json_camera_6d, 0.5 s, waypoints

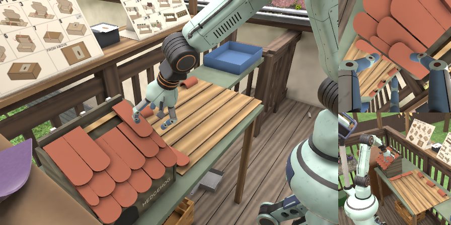R -54 14 802, -32 63 71, -80 -58 16, 77, tips 0 -46 146, 41 23 146, -40 23 146. Base. Camera 728, -4 -82 -57
{"arm": {"position": [-0.054, 0.014, 0.802], "rotation": [-0.515, 0.510, -0.689, -0.795, -0.584, 0.162], "gripper": 0.077, "thumb": [0.000, -0.046, 0.146], "index": [0.041, 0.023, 0.146], "middle": [-0.040, 0.023, 0.146]}, "base": [0.000, 0.000, 0.000]}

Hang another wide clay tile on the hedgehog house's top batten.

{"arm": {"position": [-0.004, -0.014, 0.840], "rotation": [-0.026, 0.640, -0.768, -0.958, -0.236, -0.165], "gripper": 0.077, "thumb": [0.000, -0.047, 0.146], "index": [0.040, 0.023, 0.146], "middle": [-0.040, 0.023, 0.146]}, "base": [0.000, 0.000, 0.000]}
